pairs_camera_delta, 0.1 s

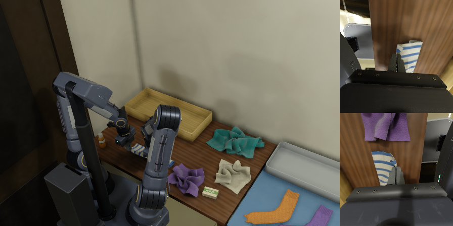R -69 240 1781, 10 72 68, -57 61 -56, 2. L -216 185 1859, 11 72 69, 56 -61 56, 2. Base. Camera 1376, -5 -78 -63

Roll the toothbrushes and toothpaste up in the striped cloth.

R: position x=-4 y=+17 z=+5 rotation rx=+1.2 ry=+0.5 rz=-0.7 grip=-2 | L: position x=-4 y=+18 z=+6 rotation rx=+1.0 ry=+0.4 rz=-0.7 grip=-2 | base forward=+0 left=+0 turn_left=+0.0
